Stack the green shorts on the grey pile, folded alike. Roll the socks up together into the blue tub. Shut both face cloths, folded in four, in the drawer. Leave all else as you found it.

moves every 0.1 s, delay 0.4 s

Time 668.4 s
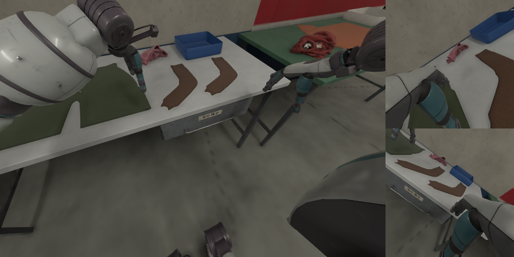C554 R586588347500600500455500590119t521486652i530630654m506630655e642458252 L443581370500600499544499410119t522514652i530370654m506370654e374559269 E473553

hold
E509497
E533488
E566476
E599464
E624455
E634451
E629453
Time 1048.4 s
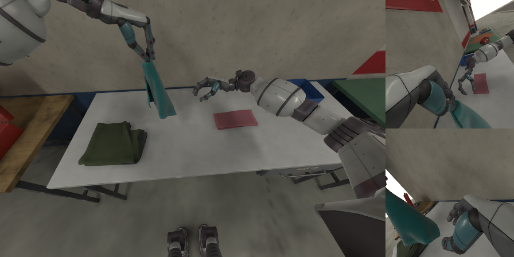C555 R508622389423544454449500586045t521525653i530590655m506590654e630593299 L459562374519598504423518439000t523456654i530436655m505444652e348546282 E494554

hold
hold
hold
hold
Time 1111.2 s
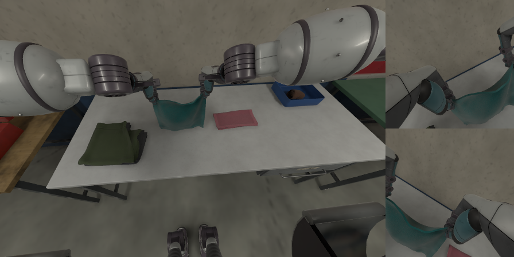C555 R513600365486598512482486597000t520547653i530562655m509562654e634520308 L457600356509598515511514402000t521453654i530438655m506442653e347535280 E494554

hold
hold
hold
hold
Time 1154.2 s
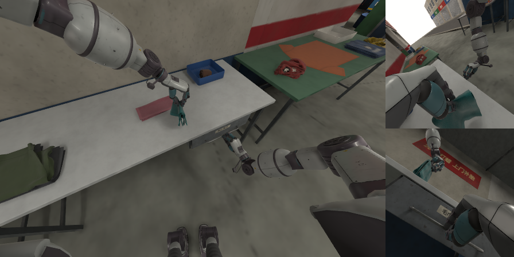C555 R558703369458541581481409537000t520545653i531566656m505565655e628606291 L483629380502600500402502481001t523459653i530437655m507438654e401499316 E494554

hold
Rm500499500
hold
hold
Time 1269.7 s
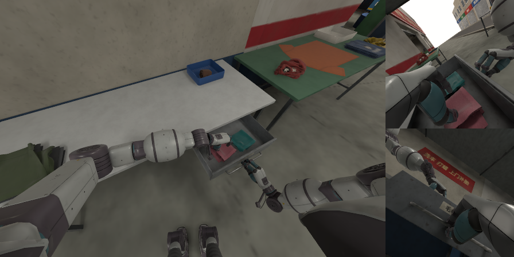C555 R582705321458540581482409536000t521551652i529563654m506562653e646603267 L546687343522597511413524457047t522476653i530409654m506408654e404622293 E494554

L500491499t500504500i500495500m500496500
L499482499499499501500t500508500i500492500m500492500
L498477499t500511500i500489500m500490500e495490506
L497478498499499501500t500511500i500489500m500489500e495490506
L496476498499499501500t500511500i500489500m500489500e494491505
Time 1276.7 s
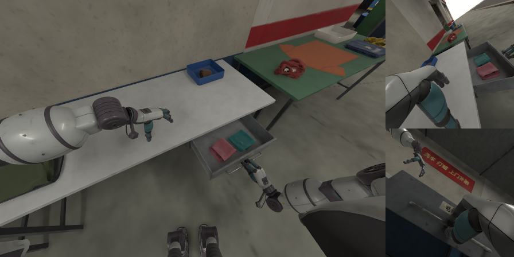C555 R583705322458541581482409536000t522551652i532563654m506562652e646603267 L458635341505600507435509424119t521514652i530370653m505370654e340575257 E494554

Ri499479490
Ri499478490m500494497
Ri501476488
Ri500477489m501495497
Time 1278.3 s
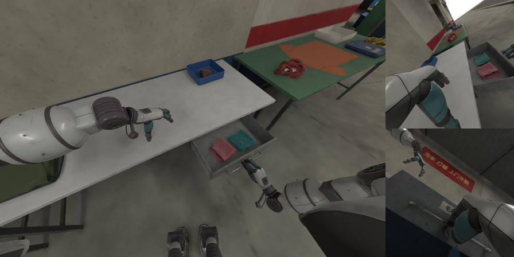C555 R583705321459541581482409537000t522551652i531563654m506562653e646603267 L458635341505600507435509424119t521514652i530370653m505370654e340575257 E494554

hold
Ri498481491
hold
hold
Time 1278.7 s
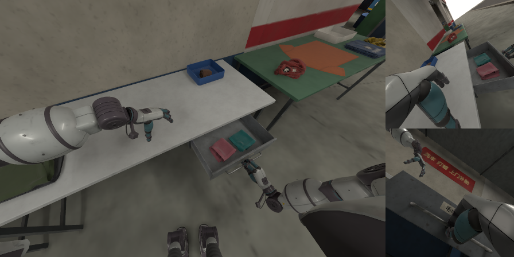C555 R582705321458541581482409537000t520551652i527563654m505562652e646603267 L458635341505600507435509424119t521514652i530370653m505370654e340575257 E494554

Ri498479490m500495497
hold
hold
Ri497482492m501497498
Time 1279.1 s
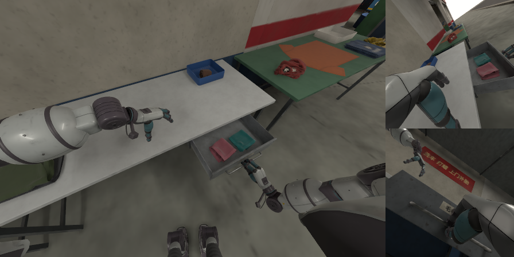C555 R582705321458541581482409537000t521551652i530563654m506562652e646603267 L458635341505600507435509424119t521514652i530370653m505370654e340575257 E494554

hold
hold
Ri498479490m500495497
hold
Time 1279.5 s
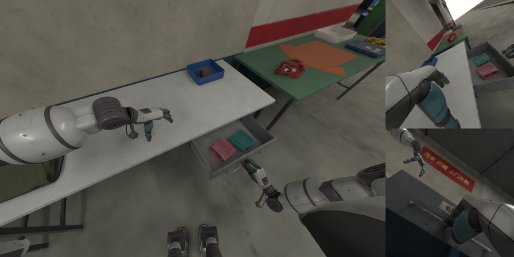C555 R583705322459541581482409537000t522551652i532562654m505561652e646603267 L458635341505600507435509424119t521514652i530370653m505370654e340575257 E494554

hold
Ri497482492m501497498
R499499501i497478489m502493496
R496499504
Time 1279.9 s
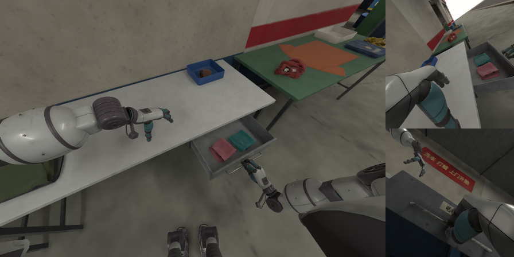C555 R582705321458541581482409537000t521551652i530563654m506562652e646603267 L458635341505600507435509424119t521514652i530370653m505370654e340575257 E494554

R493500509
R492499516
R489499523
R487499527
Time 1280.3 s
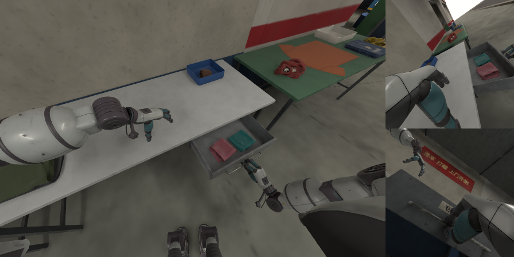C555 R583705322459541581483409537000t523551652i534562653m506561652e646603267 L458635341505600507435509424119t521514652i530370653m505370654e340575257 E494554

R486499528
R486499528
R486499528
R486499528
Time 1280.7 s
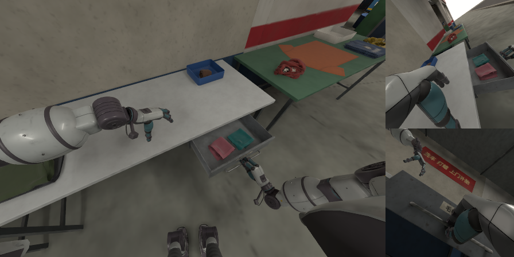C555 R580705326458541581482409537000t520551652i529561653m507560651e645604269 L458635341505600507435509424119t521514652i530370653m505370654e340575257 E494554

R486499528
R486499528
R486499527
R486499527
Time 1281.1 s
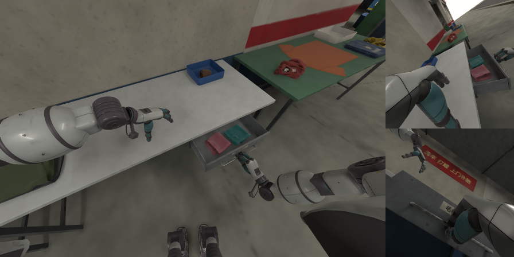C555 R575705336458541581482409537000t520551652i529561653m507560651e642605272 L458635341505600507435509424119t521514652i530370653m505370654e340575257 E494554

R486499528
R486499528
R486499528
R486499528
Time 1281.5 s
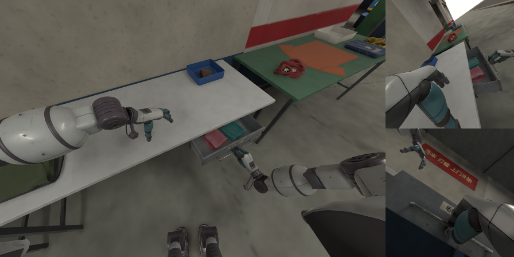C555 R570705345457541581482409537000t520551652i529561653m507560651e639606276 L458635341505600507435509424119t521514652i530370653m505370654e340575257 E494554

R486499528
R486499528
R486499526
R488499523
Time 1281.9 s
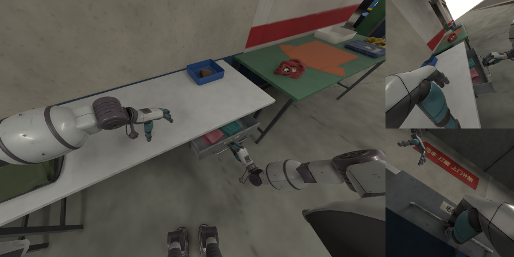C555 R565705355457541581482409537000t520551652i529561653m507560651e635608280 L458635341505600507435509424119t521514652i530370653m505370654e340575257 E494554

R490499520
R491499517
R493499513
hold
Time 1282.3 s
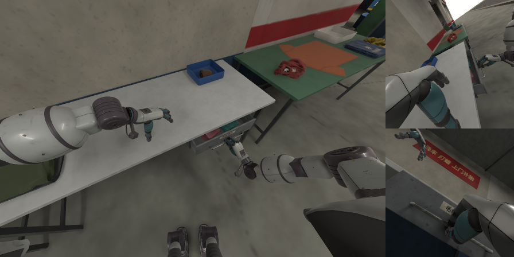C555 R560705365457541581482409536000t520551652i529561653m507560651e631610283 L458635341505600507435509424119t521514652i530370653m505370654e340575257 E494554

hold
hold
hold
R497499506
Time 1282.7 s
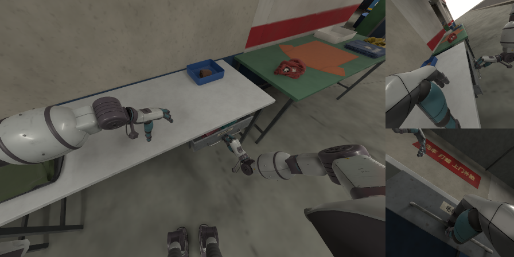C555 R557705370457541581482409537000t520551652i529561653m507560651e629611286 L458635341505600507435509424119t521514652i530370653m505370654e340575257 E494554

R496499507
R496499508
R495499509
R495499509
R495499509
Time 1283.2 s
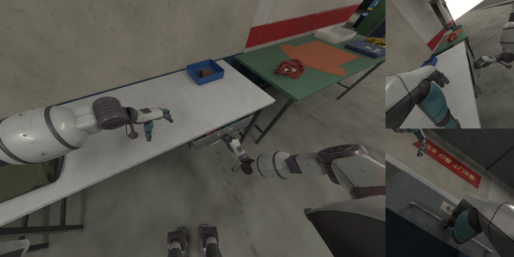C555 R557705371457541581482409537000t520551652i529561653m507560651e628611286 L458635341505600507435509424119t521514652i530370653m505370654e340575257 E494554

R496499509
R496499509
R495499509
R495499509
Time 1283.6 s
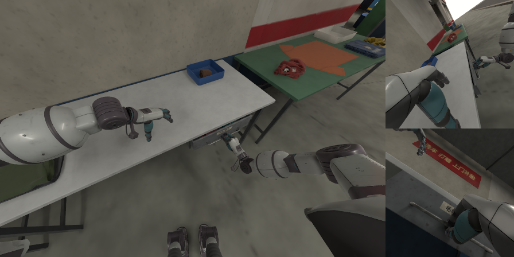C555 R556705373457541581482409537000t520551652i529561653m507560651e628611286 L458635341505600507435509424119t521514652i530370653m505370654e340575257 E494554

R496499509
R496499508
R496499509
R495499509
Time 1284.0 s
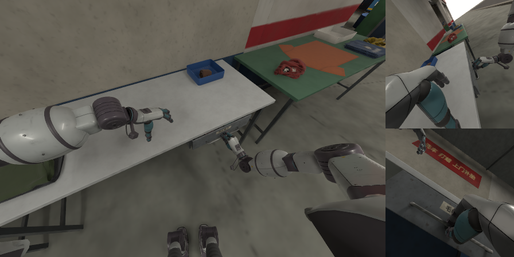C555 R555705374457541581482409537000t520551652i529561653m507560651e627611287 L458635341505600507435509424119t521514652i530370653m505370654e340575257 E494554

R495499509
R496499509
R495500510
R494500511
